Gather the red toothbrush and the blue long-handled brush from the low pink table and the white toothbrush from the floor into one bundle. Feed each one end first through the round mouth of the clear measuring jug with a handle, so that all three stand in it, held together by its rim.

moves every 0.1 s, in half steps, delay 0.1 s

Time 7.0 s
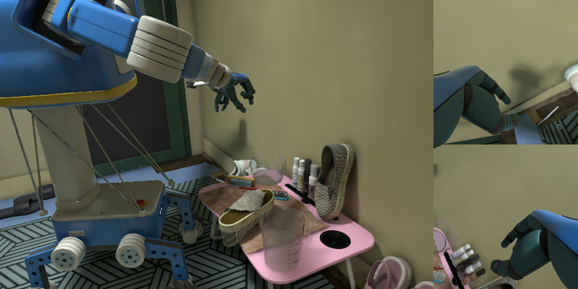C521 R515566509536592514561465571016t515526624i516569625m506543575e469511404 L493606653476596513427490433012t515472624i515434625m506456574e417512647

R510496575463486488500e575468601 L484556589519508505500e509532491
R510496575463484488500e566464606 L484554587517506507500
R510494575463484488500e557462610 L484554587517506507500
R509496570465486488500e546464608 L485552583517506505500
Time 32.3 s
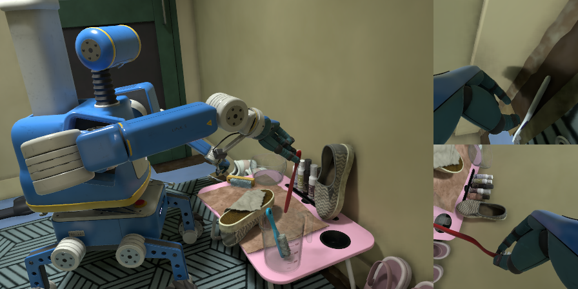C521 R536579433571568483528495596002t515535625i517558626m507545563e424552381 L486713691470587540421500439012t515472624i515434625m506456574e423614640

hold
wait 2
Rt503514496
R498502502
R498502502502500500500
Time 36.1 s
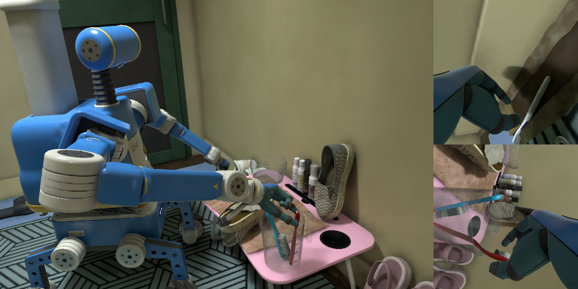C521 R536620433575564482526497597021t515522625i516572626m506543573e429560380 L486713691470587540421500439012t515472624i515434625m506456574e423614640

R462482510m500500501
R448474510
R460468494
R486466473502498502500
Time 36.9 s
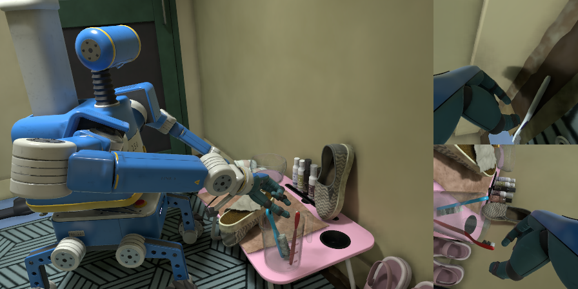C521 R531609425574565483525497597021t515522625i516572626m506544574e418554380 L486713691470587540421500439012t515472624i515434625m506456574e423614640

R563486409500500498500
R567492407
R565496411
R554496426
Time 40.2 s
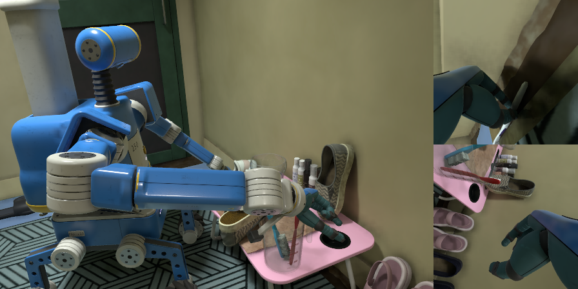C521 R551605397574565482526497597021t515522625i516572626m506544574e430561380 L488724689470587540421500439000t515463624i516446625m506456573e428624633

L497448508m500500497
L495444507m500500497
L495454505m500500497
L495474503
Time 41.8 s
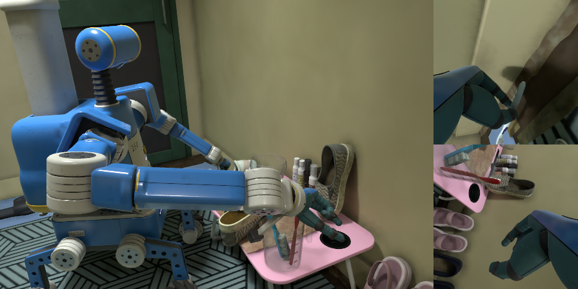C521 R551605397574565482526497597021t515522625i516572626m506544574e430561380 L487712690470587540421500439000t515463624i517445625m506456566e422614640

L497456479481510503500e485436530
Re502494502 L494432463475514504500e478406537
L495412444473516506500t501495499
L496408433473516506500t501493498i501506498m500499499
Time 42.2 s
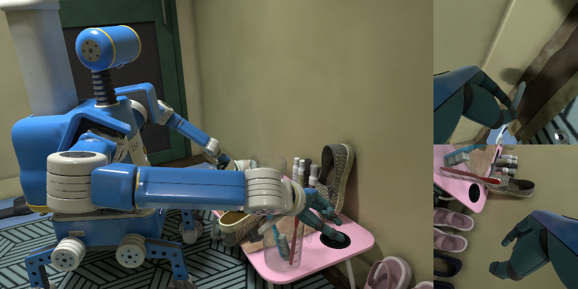C521 R551605397574565482526497597021t515522625i516572626m506544574e431561380 L486702684470591530416490446000t515463624i517445625m506456566e420603645

L500404425475514506500t501492498i501507498m500499498
L504406422475514506500t501491497i501508497m500499498
L509410420477512506500t501490497i501510497m500500498
L511412417477512504500t502489496i502511496
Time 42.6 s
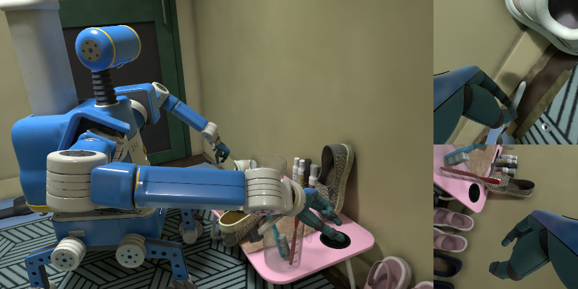C521 R551605397574565482526497597021t515522625i516572626m506544574e431560380 L487684669469593518412479458000t515462624i516445625m506455564e416582649

L515416415477512504500
L518418414477514506500
L524422411477514506500
L527426409479514507500
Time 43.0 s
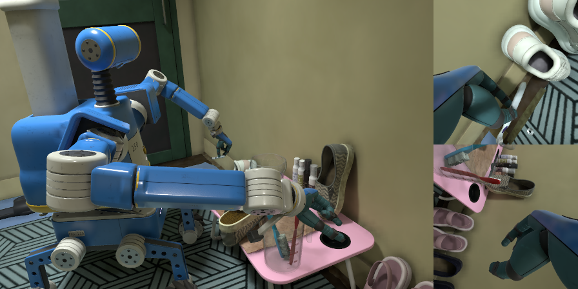C521 R551605397574565482526497597021t515522625i516572626m506544574e431561380 L490667652467594506410470470000t516462624i517446625m506455563e416567648

L529430405477512506500
L529436403477512506500
L532440402479514507500t502491497i501509497
L534446402479514505500t501492498i500508497
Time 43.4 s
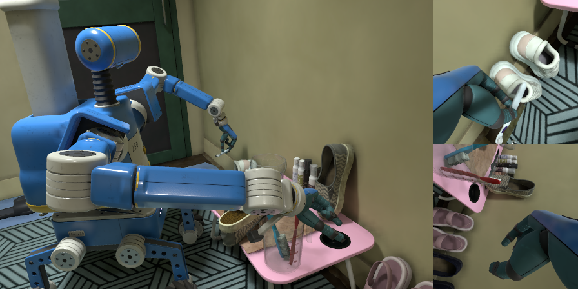C521 R551605397574565482526497597021t515522625i516572626m506544574e431561380 L496653632463593495409463483000t516462624i517446625m506455563e418563647

L534448398479514505500t501493498i500507498
L532452398479514505500t501496499i500504499
L533454396479514505500m500500501
L533456394479512503500m500500502e554546492
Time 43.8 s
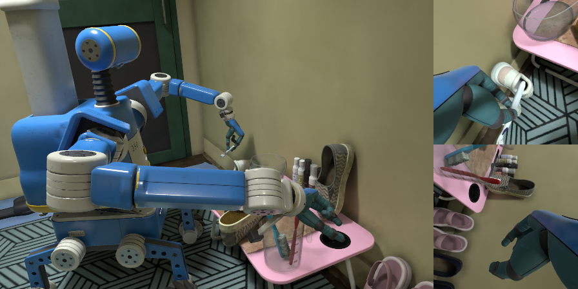C521 R551605397574565482526497597021t515522625i516572626m506544574e431561380 L503642611459590487409458498000t515463624i516445626m506455563e423570647

L531460394482512501500t501495499i501505498
L527462393482512501500
L525462393482512501500
L523460390482512499500
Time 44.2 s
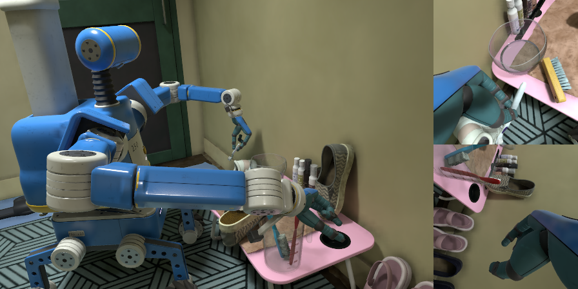C521 R551605397574565482526497597021t515522625i516572626m506544574e431560380 L509634589456587478410457512000t515463624i516445625m506455565e434579645

L521462390484510498500
L517462389484510498500
L515462389484510498500m500500501
L513462391484510498500
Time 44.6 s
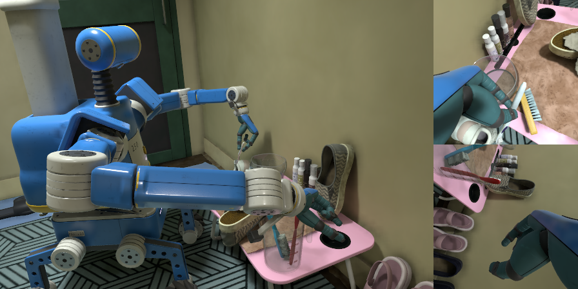C521 R551606397574565482526497597021t515522625i516572626m506544574e430560380 L513625567455585473411460523000t515463624i516445625m506455565e448587640

L514460389484510498500
L512458388485510496500
L509458390486510496500
L507458392487510494500e562502443
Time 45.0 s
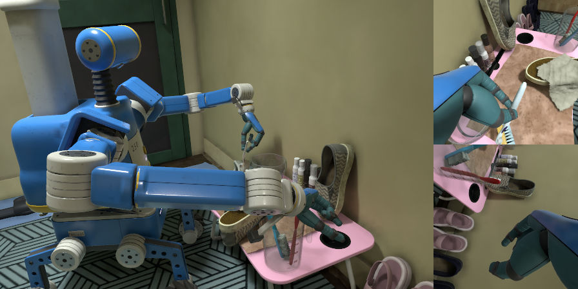C521 R551606397574565482526497597021t515522625i516572626m506544574e430560380 L516617544455583467412465533000t515463624i516445625m506455566e462591630

L507456390487510494500e560496441
L507456390485508494500
L510456388485508494500
L509456390487508494500
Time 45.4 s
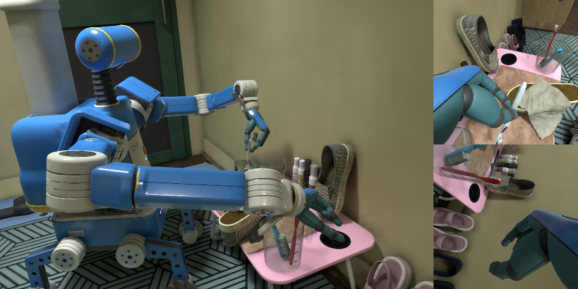C521 R551606397574565482526497597021t515522625i516572626m506544574e430560380 L518608521455581463414472542000t515463624i516445625m506455566e474591618

L507456392487510494500
L507456392485510494500
L509458392485510496500i500504499
L509460390485510496500i500505499
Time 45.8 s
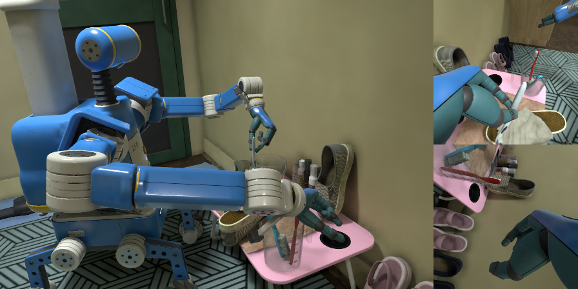C521 R551606397574565482526497597021t515522625i516572626m506544574e430560380 L520599498455579458416479551000t515463624i516445625m506455566e485590602

L511462390485510494500
L511464390485508494500t501494498i501506498m500500499
L512468388485510496500t501493497i501507497
L512474384485510496500t501492497i501508497m500500498
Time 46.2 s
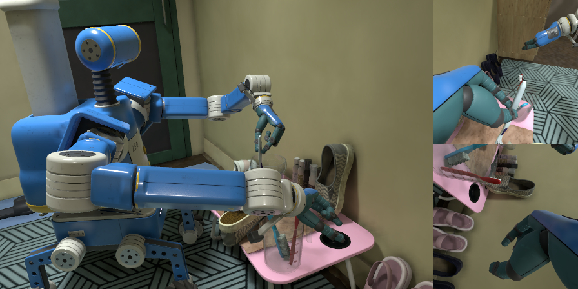C521 R551606397574565482526497597021t515522625i516572626m506544574e430560380 L522591479455577455419486557000t515463624i516445626m506455566e491587583

L512482384483510495500t502490497i502509497m500500498
L508490384483510495500t502489497i502510497m500500498e502486399
L506500387485510496500t502489496i502511496
L502506395484510498500
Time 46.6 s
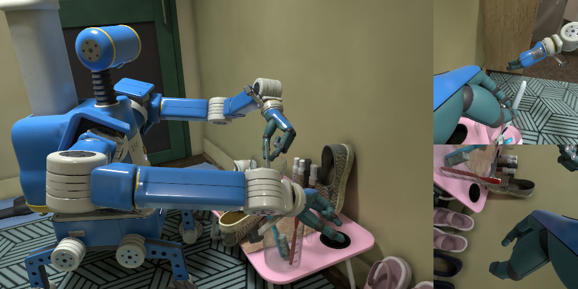C521 R551606397574565482526497597021t515522625i516572626m506544574e430560380 L525587452452572450424496565000t516462624i517445626m507455563e493585563

L498510423488506498500
L498510451492504499500
L497506479
L499502494496500499500t501493498i501506498
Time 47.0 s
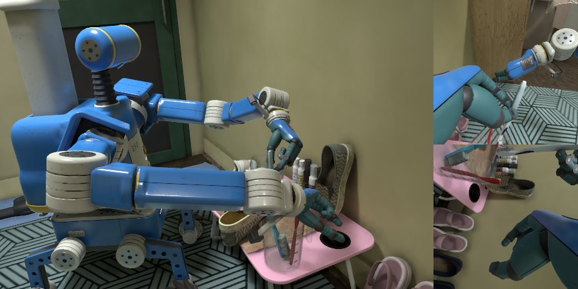C521 R551606397574565482526497597021t515522625i516572626m506544574e430560380 L525589437451569448428501569000t516462624i517446625m507455563e491584548

Lt501496499i500503499
Lm500500501
Lm500500502
hold
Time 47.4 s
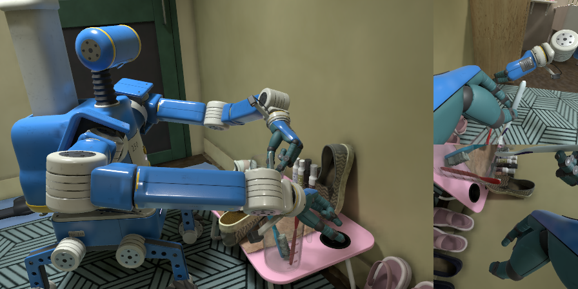C521 R551606397574565482526497597021t515522625i516572626m506544574e430560380 L525589437451569447428502569000t516463624i516445626m507455564e491585547

hold
L497500504
hold
hold
hold
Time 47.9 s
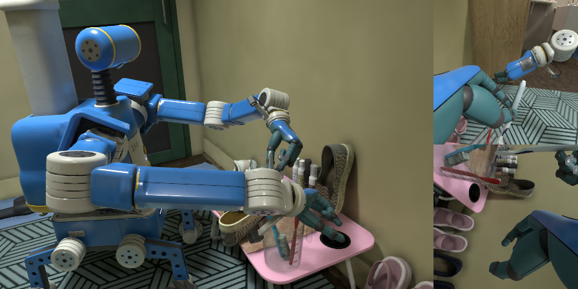C521 R551606397574565482526497597021t515522625i516572626m506544574e430560380 L525589437451569447428502569000t516463624i516445626m507455565e491585548

L500512502500498500500
L499528504502498500500
L501554506502498502500
L503572507502498502500
L501584504502498502500
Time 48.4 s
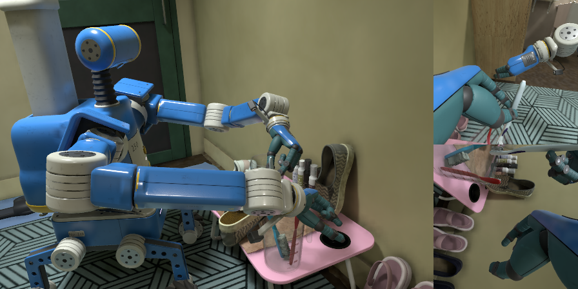C521 R551606397574565482526497597021t515522625i516572626m506544574e430560380 L525592437451569447427501568000t516463624i516445626m507455565e491588548

L499588504
L500588502e489542504
L500586502e489538504
L500578502
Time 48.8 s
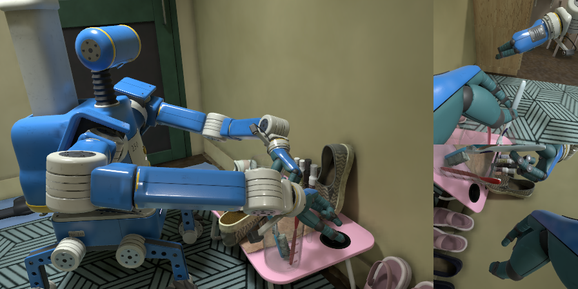C521 R551606397574565482526497597021t515522625i516572626m506544574e430560380 L525611438451569447426499568000t516463624i516445626m507455565e489597550

L498570502
L500556502
L498540502
L500526502
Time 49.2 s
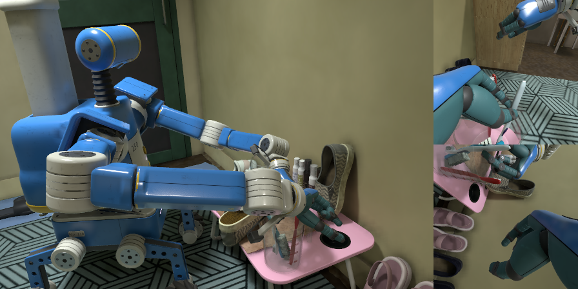C521 R551606397574565482526497597021t515522625i516572626m506544574e430560380 L525626438451569447426499568000t516463624i516445626m507455565e486604550

L500518502
hold
hold
hold
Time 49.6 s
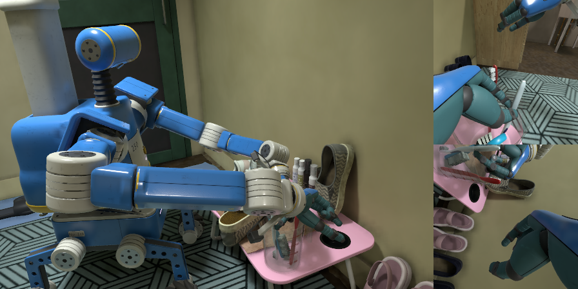C521 R551606397574565482526497597021t515522625i516572626m506544574e430560380 L525630438451569447426499568000t516463624i516445626m507455565e485606549

hold
hold
Lt500498499i500502499
Lt499500500i500501500
Lt500502500i500498500
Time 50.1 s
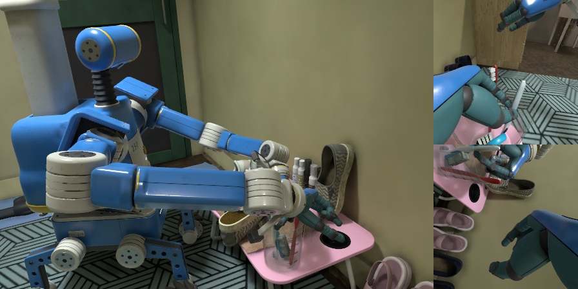C521 R551606397574565482526497597021t515522625i516572626m506544574e430560380 L525630438451569447426499568000t516463624i516445626m507455565e485606549

Lt500504500i499496500
Lt501511500i499488499m500500502
Lt500510500m500499503
Lt500506500m500501506
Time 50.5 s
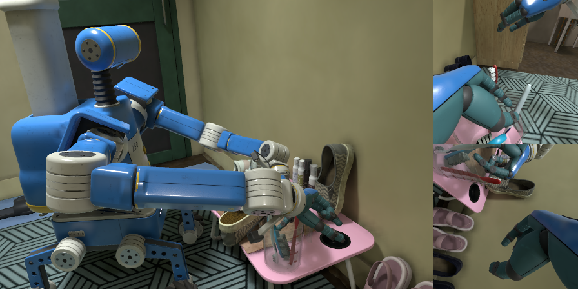C521 R551606397574565482526497597021t515522625i516572626m506544574e430560380 L525630438451569447426499568009t516470624i515437625m507455566e485606549

hold
Lm500500502
Lm500500502
L500496502
L501486504m500501503
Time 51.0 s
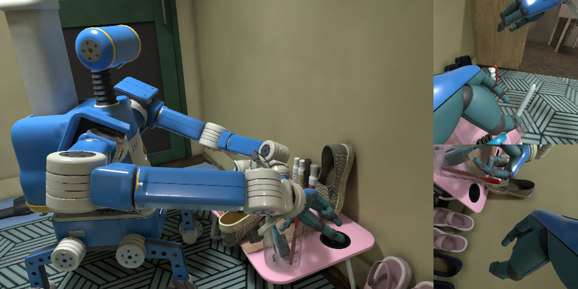C521 R551606397574565482526497597021t515522625i516572626m506544574e430560380 L525630438451569447426499568015t516474624i515432625m507456572e485606549

L505464507
L510436512
L496418526
L466422547
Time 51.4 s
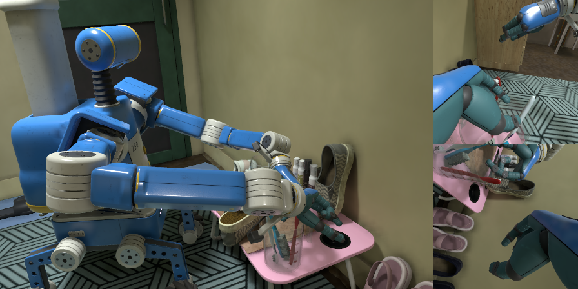C521 R551606397574565482526497597021t515522625i516572626m506544574e430560380 L527623440451569447426499567015t516474624i515432625m507457574e487603550

L441432566e514492589
L428438572
L422442573500500500500
L422446573
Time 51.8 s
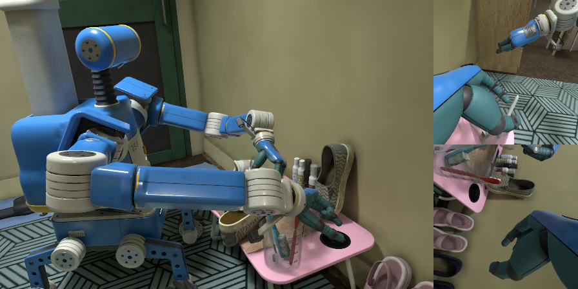C521 R551605397574565482526497597021t515522625i516572626m506544574e430560380 L515606452451569447426500567015t516474624i515432625m507457574e490601566

L431454564
L450466547
L469480528
L486492512
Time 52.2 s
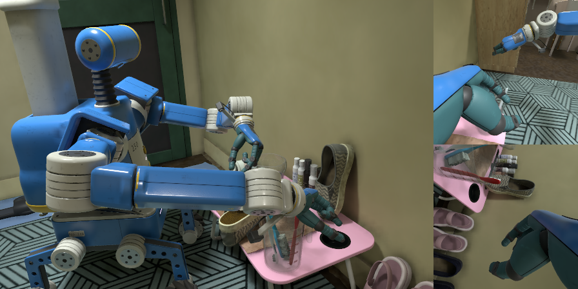C521 R551606397574565482526497597021t515522625i516572626m506544574e430560380 L503598464452569447426500567015t516474624i515432625m507457574e489600580

hold
hold
hold
hold
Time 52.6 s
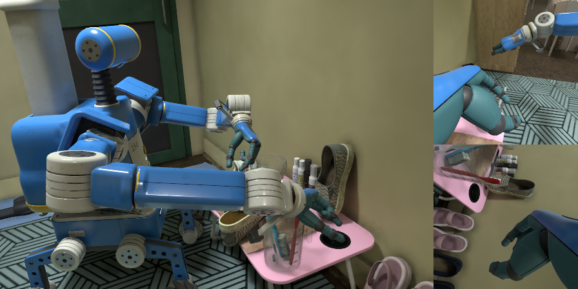C521 R551606397574565482526497597021t515522625i516572626m506544574e430560380 L502597464451569447426500567015t516474624i515432625m507457574e489599581

hold
hold
hold
hold
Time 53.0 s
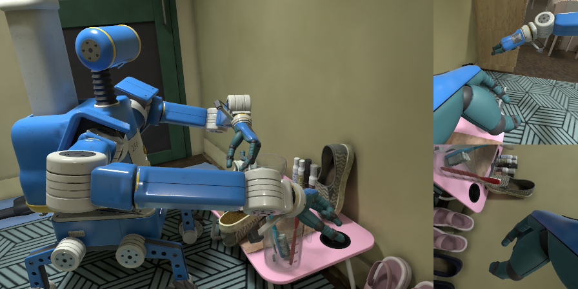C521 R551606397574565482526497597021t515522625i516572626m506544574e430560380 L502597464451569447426500567015t516474624i515432625m507457574e489599581

done
